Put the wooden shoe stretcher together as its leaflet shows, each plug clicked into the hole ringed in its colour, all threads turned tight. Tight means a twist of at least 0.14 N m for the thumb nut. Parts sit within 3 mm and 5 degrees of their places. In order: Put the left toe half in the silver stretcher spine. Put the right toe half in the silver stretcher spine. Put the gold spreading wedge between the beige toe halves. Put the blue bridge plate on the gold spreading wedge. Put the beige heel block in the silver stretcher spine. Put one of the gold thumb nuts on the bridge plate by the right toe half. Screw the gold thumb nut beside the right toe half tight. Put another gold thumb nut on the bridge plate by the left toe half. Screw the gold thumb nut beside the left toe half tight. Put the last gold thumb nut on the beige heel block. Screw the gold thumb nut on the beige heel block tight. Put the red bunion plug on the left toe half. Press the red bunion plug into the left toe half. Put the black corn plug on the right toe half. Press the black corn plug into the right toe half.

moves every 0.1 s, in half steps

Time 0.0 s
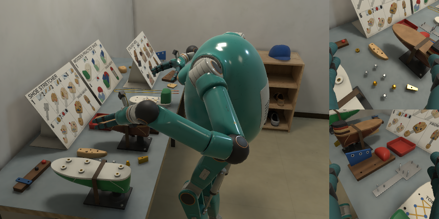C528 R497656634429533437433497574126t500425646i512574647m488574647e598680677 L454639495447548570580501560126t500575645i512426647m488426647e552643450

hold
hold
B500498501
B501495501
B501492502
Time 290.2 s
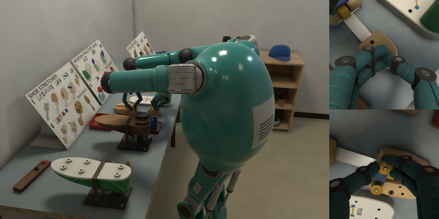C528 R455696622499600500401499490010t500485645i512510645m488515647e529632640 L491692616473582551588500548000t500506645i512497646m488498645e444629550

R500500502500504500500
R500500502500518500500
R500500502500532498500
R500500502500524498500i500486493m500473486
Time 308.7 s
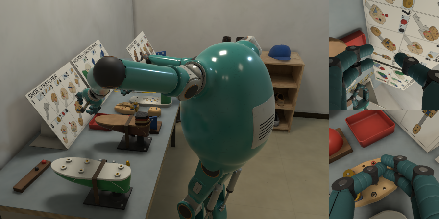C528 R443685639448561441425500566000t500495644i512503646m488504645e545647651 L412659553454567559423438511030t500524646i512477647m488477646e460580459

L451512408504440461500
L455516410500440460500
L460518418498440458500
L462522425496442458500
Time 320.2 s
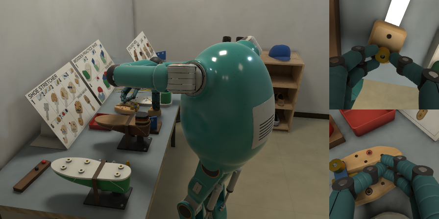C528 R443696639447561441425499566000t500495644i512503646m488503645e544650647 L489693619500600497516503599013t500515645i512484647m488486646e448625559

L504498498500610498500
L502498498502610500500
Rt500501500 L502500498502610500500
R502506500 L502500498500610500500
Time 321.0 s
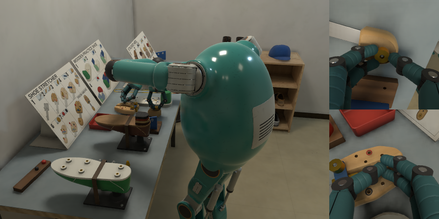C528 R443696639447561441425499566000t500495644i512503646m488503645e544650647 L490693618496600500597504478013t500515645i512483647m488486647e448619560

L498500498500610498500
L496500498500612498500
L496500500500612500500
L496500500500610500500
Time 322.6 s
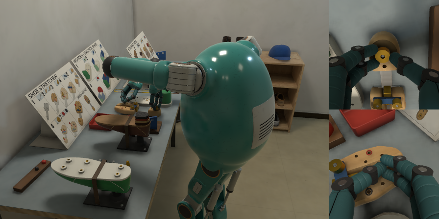C528 R443696639447561441425499566000t500495644i512503646m488503645e544650647 L488693618500600504455503411015t500516645i512483647m488486647e446614558

Lt500504500i500496500m500496500
Lt500504500m500496500
Lm500496500
Lt500502500m500497500
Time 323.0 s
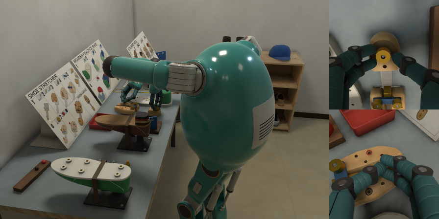C528 R443696639447561441425499566000t500495644i512503646m488503645e544650647 L488693618500600504455503411023t500521645i512479647m488481647e446614558

hold
hold
L500500500498478500500
L500500498498438500500
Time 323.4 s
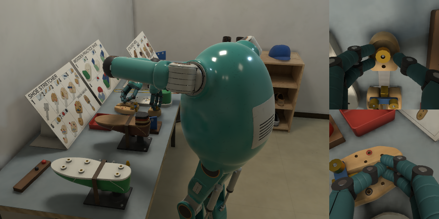C528 R443696639447561441425499566000t500495644i512503646m488503645e544650647 L489693618500600503466503406025t500522645i512479647m488479647e446614558

L502500500498408500500e504500504
L502500500498398500500
L502498500498396498500
L502500500500396498500
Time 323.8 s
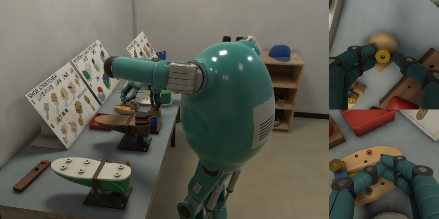C528 R443696639447561441425499566000t500495644i512503646m488503645e543650647 L489693618499600501539501408025t500522645i512479647m488479647e447615559

L502500502500396498500
L502502502500396498500
L500500502500396498500
L500500502500396500500
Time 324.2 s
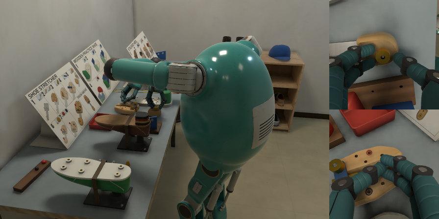C528 R443696639447561441425499566000t500495644i512503646m488503645e543650647 L489693618500600501588501453025t500522645i512479647m488479647e447617558

L500500500500396500500
L500500500500396500500
L500500502500396500500
L500502502500396500500
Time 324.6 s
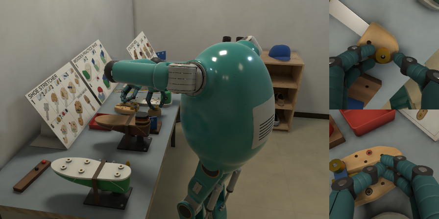C528 R443696639447561441425499566000t500495644i512503646m488503645e543650647 L489693619500600501593500537025t500522645i512479647m488479647e447619558

L500502500500398500500
L500500502500396500500
L500500502500396500500
L498500500500396500500
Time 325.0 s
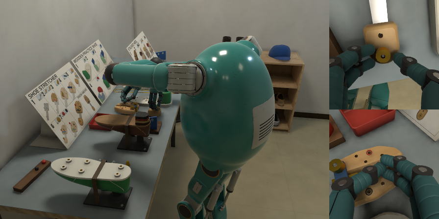C528 R443696639447561441425499566000t500495644i512503646m488503645e543650647 L489693619499600501541499591025t500522645i512479647m488479647e447622558

L498500500500396500500
L498500500498396500500
L498502502498396502500
L498502502500396502500
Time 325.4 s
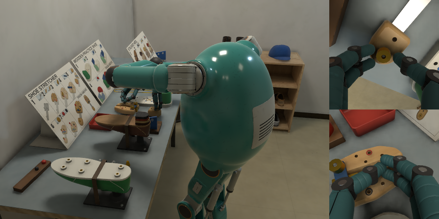C528 R443696639447561441425499566000t500495644i512503646m488503645e543650647 L489693619499600500475500597025t500522645i512479647m488479647e448625557

L498502500500396500500
Ri500499499 L498500498500396500500
L498500500500396500500
Ri500499500 L500500500500398500500
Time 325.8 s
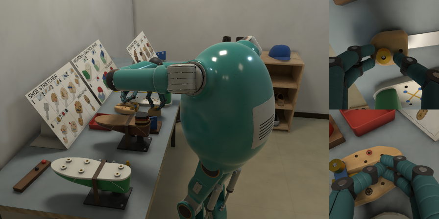C528 R443696639447561441425499566000t500495644i512503646m488503645e543650647 L489693619500600500410500544025t500522645i512479647m488479647e448629556

Ri500499500 L500500500500396500500
L498502498500396502500
L498502498500396502500
L500500498500398500500
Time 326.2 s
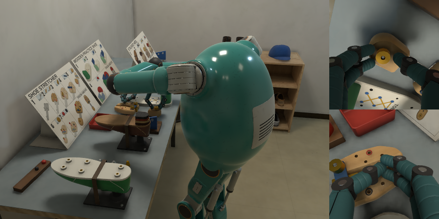C528 R443696639447561441425499566000t500495644i512503646m488503645e543650647 L489693619499600500405499469025t500522645i512479647m488479647e449633555

L500500498500420500500
L500500500500460500500
L500500500
hold
hold
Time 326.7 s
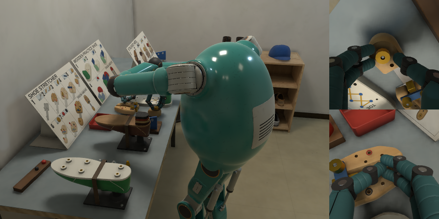C528 R443696639447561441425499566000t500495644i512503646m488503645e543650647 L489693619500600500417500445025t500522645i512479647m488479647e449635555

Lt500495500i500506500m500505500
hold
L500500502t500495500i500506500m500505500
Lt500495500i500505500m500505500
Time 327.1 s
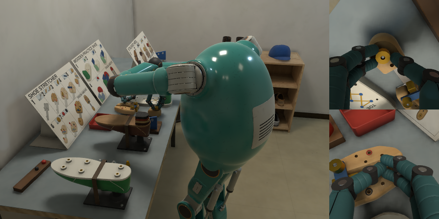C528 R443696639447561441425499566000t500495644i512503646m488503645e543650647 L489693619500600500416500445016t500517646i512485647m488484647e449635555

Lt500498499i500502499m500502499
Lt500495498i500504498m500504498
L500502500t500491496i500506497m500506497
hold
Lt500491496i500507498m500506498
hold
L500500500500522500500t500491497
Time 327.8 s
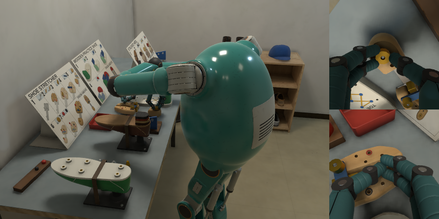C528 R443696639447561441425499566000t500495644i512503646m488503645e543650647 L489693619500600500416500445013t500516645i512486646m488485646e449635555

L500500502500562500500
L500500502500592500500
L500500502500604500500
L502500502500604500500
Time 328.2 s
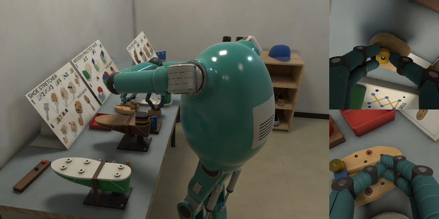C528 R443696639447561441425499566000t500495644i512503646m488503645e543650647 L489693619499600500400499501013t500516645i512486646m488486646e448631556

L502500502498604498500
L502500502500604498500
L502500502500604500500
L502500500500604500500
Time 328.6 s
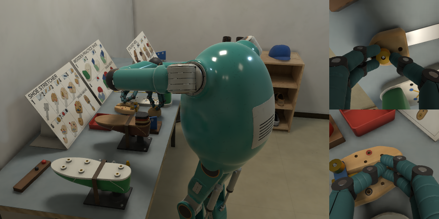C528 R443696639447561441425499566000t500495644i512503646m488503645e543650647 L489693619499600500422499563013t500516645i512487646m488486646e448628557

L502500500500604500500
L502500500500604498500
L504500500500604498500
L502500500500604500500
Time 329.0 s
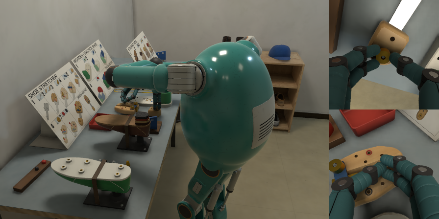C528 R443696639447561441425499566000t500495644i512503646m488503645e543650647 L489693619499600500497500600013t500516645i512486646m488486646e447625557

L502500500500606500500
L502500500500604500500
L502500498500604500500
L502500498500604498500
